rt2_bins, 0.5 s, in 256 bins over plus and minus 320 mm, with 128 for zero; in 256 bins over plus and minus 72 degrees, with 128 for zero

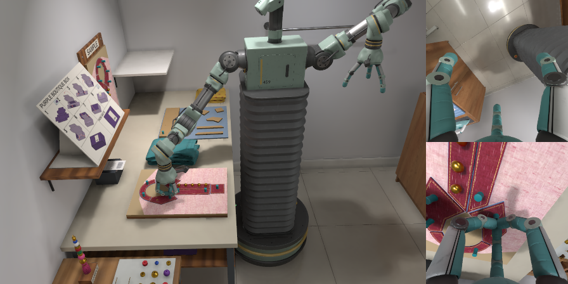R 451 -518 52, 0 0 -100, 97 -23 0, 0, tips 0 -8 134, 6 3 135, -7 4 134. L 309 330 481, 0 0 -100, 0 -100 0, 142, tips 0 82 147, 71 -41 147, -71 -41 147. Base. Camera 1600 -279 1073, -84 -2 -55, 1 100 -5

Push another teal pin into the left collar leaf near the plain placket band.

0 128 128 119 128 128 128 255 128 129 127 126 127 127 129 127 127 128 129 128 128 128 128 0 128 128 128 128 128 128 128 128 128 128 128 128
